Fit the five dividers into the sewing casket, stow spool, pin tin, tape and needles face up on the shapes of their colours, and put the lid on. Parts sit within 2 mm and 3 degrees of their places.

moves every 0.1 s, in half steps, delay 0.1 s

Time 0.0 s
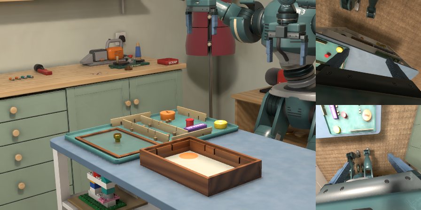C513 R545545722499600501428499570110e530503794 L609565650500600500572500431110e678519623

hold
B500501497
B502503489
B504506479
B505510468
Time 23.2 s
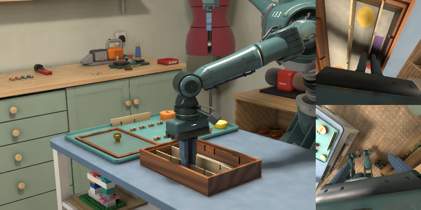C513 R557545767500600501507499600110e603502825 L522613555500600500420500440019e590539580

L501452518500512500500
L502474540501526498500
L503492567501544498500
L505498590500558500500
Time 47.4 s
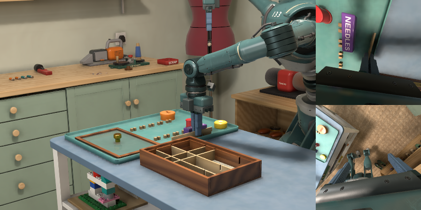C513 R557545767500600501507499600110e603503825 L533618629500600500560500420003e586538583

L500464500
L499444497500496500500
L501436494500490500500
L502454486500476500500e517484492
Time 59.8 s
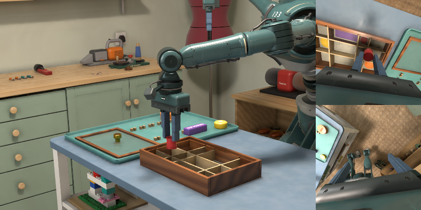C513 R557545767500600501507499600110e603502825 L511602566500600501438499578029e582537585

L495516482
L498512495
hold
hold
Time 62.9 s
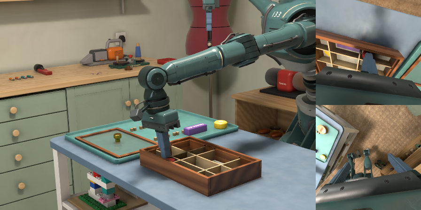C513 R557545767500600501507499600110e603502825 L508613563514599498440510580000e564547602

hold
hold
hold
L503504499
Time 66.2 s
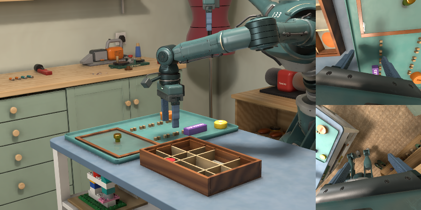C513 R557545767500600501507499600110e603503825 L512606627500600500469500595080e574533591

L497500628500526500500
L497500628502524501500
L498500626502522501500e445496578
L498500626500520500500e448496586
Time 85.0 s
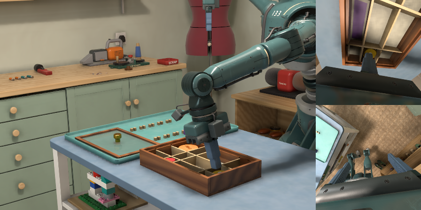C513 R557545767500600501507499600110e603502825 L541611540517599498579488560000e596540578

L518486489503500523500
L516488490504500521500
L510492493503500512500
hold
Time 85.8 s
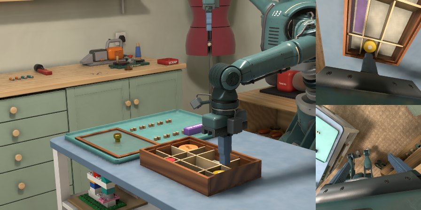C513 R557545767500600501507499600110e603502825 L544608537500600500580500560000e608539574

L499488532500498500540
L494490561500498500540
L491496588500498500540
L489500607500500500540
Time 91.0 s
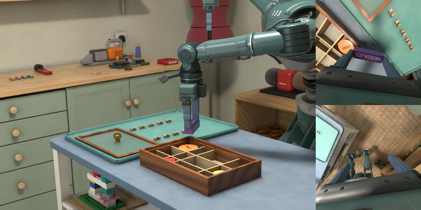C513 R557545767500600501507499600110e603502825 L528603603500600501520499598085e597537577

L483500378497444501500
L483500378498444499500
L484500379500444500500
L484500381499446502500
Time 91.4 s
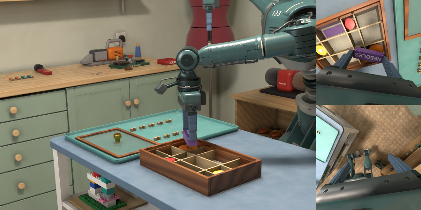C513 R557545767500600501507499600110e603502825 L524603576501600501477499597085e597538577

Re502500501 L484500385497450501500e462496516
L485500406498462499500
L487500431497474501500
L492510459497484501500
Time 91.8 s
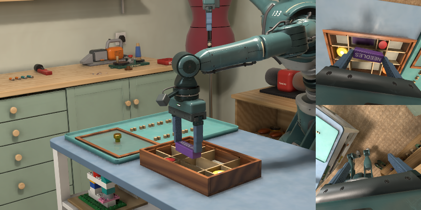C513 R557545767500600501507499600110e603502825 L522603555500600501448499585085e591538580

L495516482
L498510495500498500500
hold
L499500502
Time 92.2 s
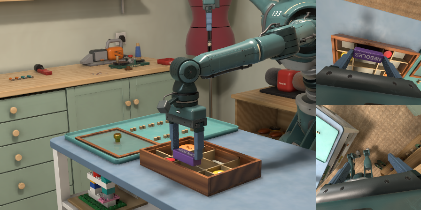C513 R557545767500600501507499600110e603502825 L521605549500600500441500581085e587539582

hold
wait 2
L498500499500498500500
L498502499500494500500
L498514499
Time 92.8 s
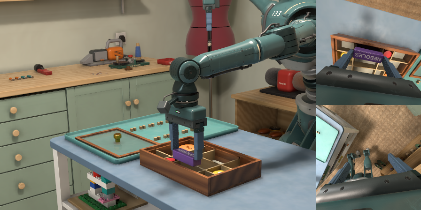C513 R557545767500600501507499600110e603502825 L521606549500600500441500581085e587539582

L500526500
L500530500
L500526500
L500520500
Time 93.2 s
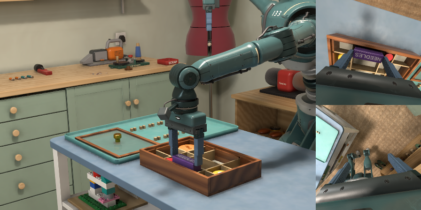C513 R557545767500600501507499600110e603502825 L521611549500600500439500579085e585541583

L500516500
hold
L500502500500500500510
L500500500500500500503
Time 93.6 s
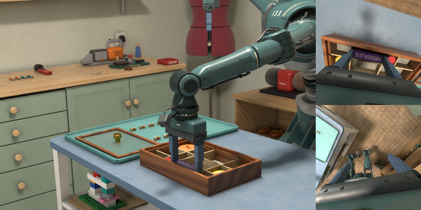C513 R557545767500600501507499600110e603502825 L521614549500600500439500579085e585542583

hold
hold
hold
hold
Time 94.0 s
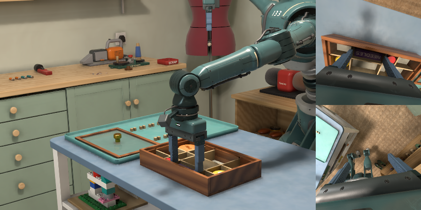C513 R557545767500600501507499600110e603502825 L521614549500600500439500579088e585542583

L500478500
L500454500
L500450500
L500460500
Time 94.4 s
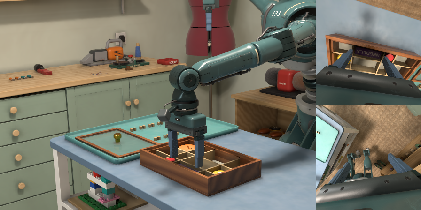C513 R557545767500600501507499600110e603502825 L521609549500600500439500579088e586540582

L500476500
hold
hold
hold
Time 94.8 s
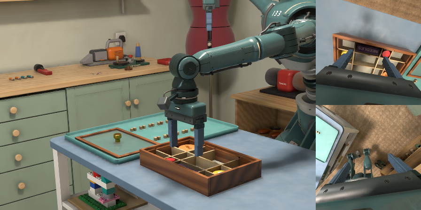C513 R557545767500600501507499600110e603502825 L521603549500600500439500579088e587538582

hold
B501499499
B506495490
B515487475
B523479461
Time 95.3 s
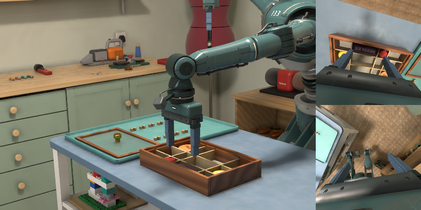C513 R557545770500600501509499600110e603502826 L516603552500600501441499581088e585539583

L496498505 B527475455
B526477458
B518484470
B508493487
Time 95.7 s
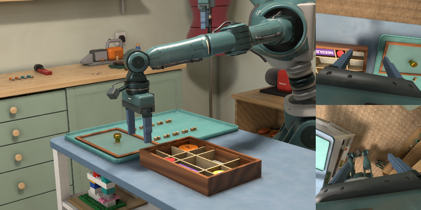C513 R555546794500600501523499597110e610502843 L485603584500600500452500588088e556539606

hold
hold
hold
hold
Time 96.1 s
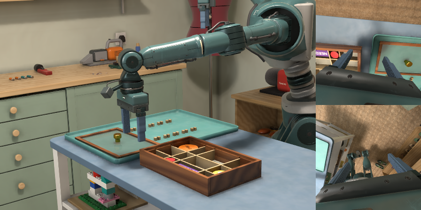C513 R556545793500600501523499597110e610502843 L486603583500600500452500588088e556539606

hold
hold
L495500511500498500462
L489500528
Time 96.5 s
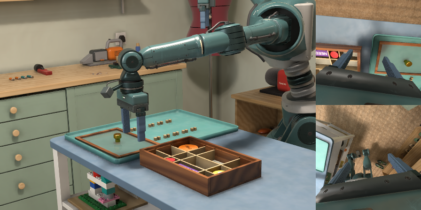C513 R556545793500600501523499597110e610502843 L485603584500600500452500588083e556538606

L481500551500496500500
L475502570500492500500
L470502581500490500500
L468500586500490500500
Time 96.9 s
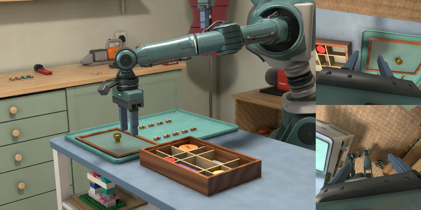C513 R556545793500600501523499597110e610502843 L480604599500600500447500585050e553538609

L469500587500488500500
L469502587500488500500
L469502583500490500500
L472502577500492500500
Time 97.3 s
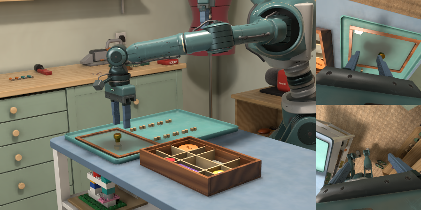C513 R556545793500600501523499597110e610502843 L474604615500600500441500581050e548538613

L481502557500494500500
L488504536
L495504515
L498502504
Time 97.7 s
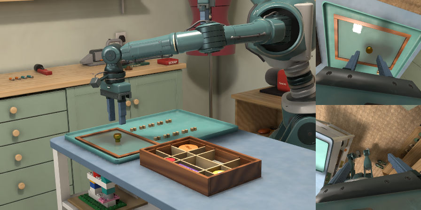C513 R556545793500600501523499597110e610502843 L470604626500600500438501579050e543538619

hold
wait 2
L498520499502500501500
L498542499
L498548499
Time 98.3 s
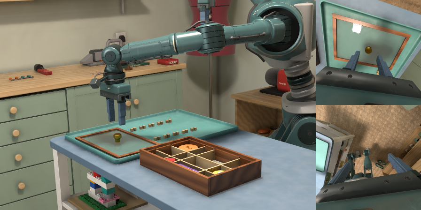C513 R556545794500600501523499597110e610502843 L469607626500600501438500579050e542540620

L497542501499502502500
L499536502
L503534499
L501520498
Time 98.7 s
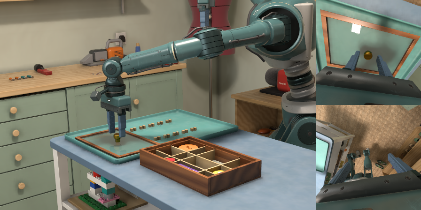C513 R556545794500600501523499597110e610502843 L469616627499600500439499579050e542544621

hold
hold
L499500502500500500460
L500500500500500500460
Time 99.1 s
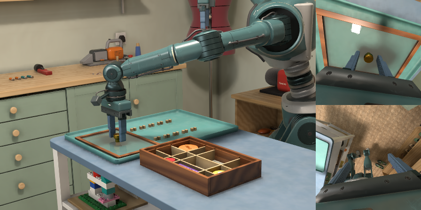C513 R556545794500600501523499597110e610502843 L469618626499600500439499579050e542545621

L500500500500500500460
L500500500500500500462
hold
hold
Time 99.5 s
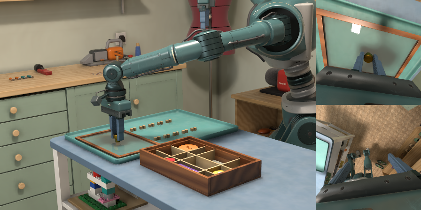C513 R556545793500600501523499597110e610502843 L469618626499600500439499579026e542545621

hold
hold
L500484500
L501464498
L506438492
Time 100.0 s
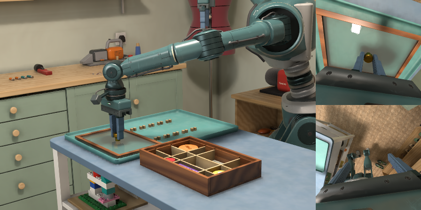C513 R556545793500600501523499597110e610502843 L469615626499600500439499579025e542543620

Re500500500 L517422481e521460472
L535428461
L554446439
L569470419
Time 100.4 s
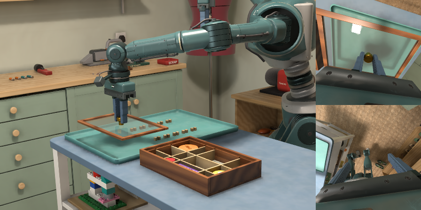C513 R556545794500600501523499597110e610502843 L475601620499600500439499579025e547537614

L577490412
L581498409501502498500
L581498409
L581498409498502499500
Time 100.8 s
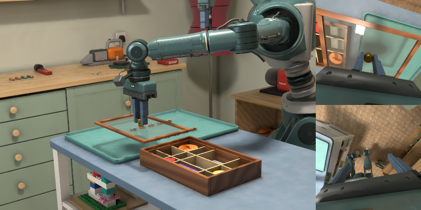C513 R556545793500600501523499597110e610502843 L494599598499600501440499580025e569537598

L583500408
L581500407
L581500409
L579498413
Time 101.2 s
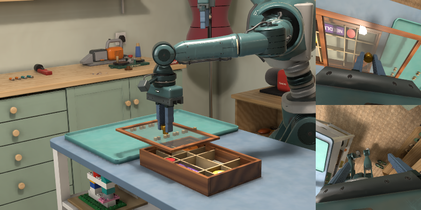C513 R556545793500600501523499597110e610502843 L512599578499600500440500580025e586539591

L575498417
L561498433e544510496
L544498452e528514497
L523502473e514504498
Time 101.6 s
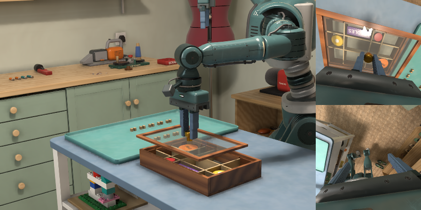C513 R556545793500600501523499597110e610502843 L526599563499600500440499580025e596542590

L509504489e503498499
L501502498e496502500
hold
hold
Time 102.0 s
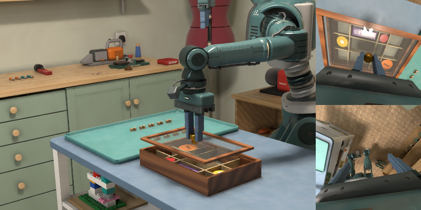C513 R556545793500600501523499597110e610502843 L527600562500600500440500580025e596542590

hold
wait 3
L505504504
L509510509502500501500
L511512509
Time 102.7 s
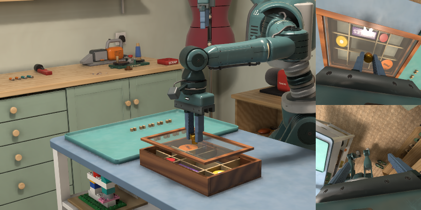C513 R556545793500600501523499597110e610502843 L528601563500600500440500580025e597542590

L509512509
L504514506501500503500
L499516502499498506500
L498516499
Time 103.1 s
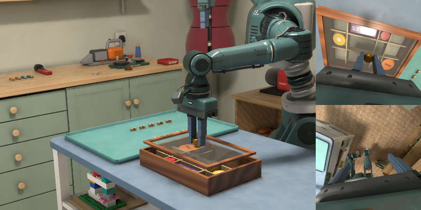C513 R556545793500600501523499597110e610502843 L529604564498600501440498580025e599542589

L500514500
L500510500
L500506500
L503502499
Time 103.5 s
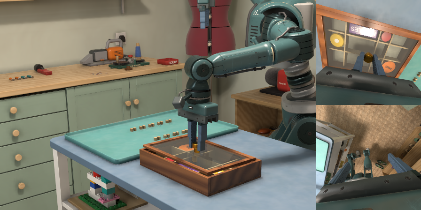C513 R556545793500600501523499597110e610502843 L529608564497600501440498580025e600542589

L504500500
L504502500
L502506501
L500510500499500497500
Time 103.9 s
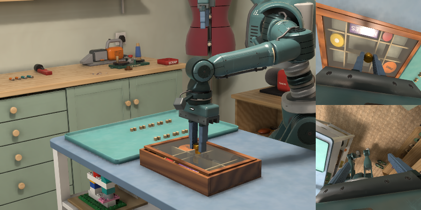C513 R556545793500600501523499597110e610502843 L530609564497600500440498580025e601542589

L497512501501500494500
L497508501
hold
hold
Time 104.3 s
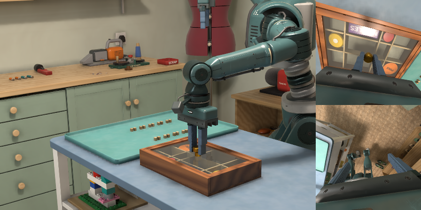C513 R556545794500600501523499597110e610502843 L529610564500600501440499580025e598542589

L498504499500500500519
hold
hold
hold
hold
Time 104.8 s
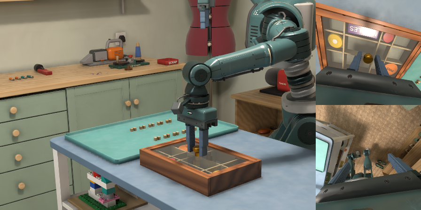C513 R556545793500600501523499597110e610502843 L529611564500600501440499580044e598542589

hold
L502496501
L502472501
L500446500
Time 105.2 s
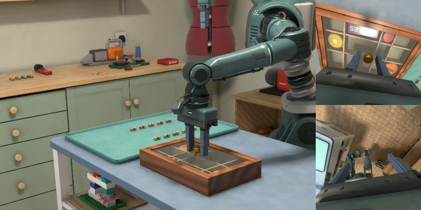C513 R556545793500600501523499597110e610502843 L529609564500600501440499580044e599542589

L500432500
L500430500
L500436500
L500448500
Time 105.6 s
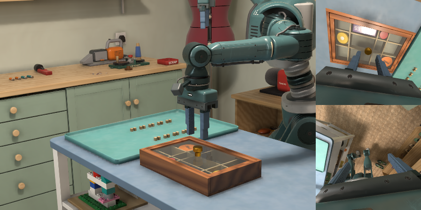C513 R556545793500600501523499597110e610502843 L529596564499600501440499580044e599541589

L500470500
hold
L500500500
hold
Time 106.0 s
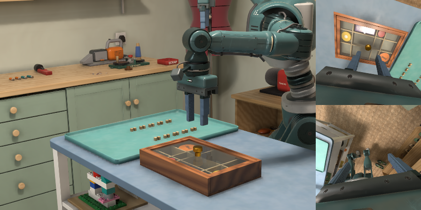C513 R556545793500600501523499597110e610502843 L529589564499600501440499580044e599541589

hold
hold
hold
hold
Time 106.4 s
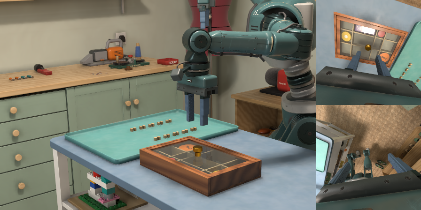C513 R556545793500600501523499597110e610502843 L529589564500600501440499580044e599541589

hold
hold
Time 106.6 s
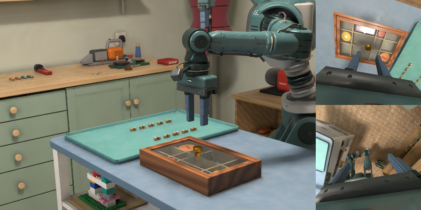C513 R556545793500600501523499597110e610502843 L529589564500600501440499580044e599541589

hold
hold
hold
hold
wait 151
done
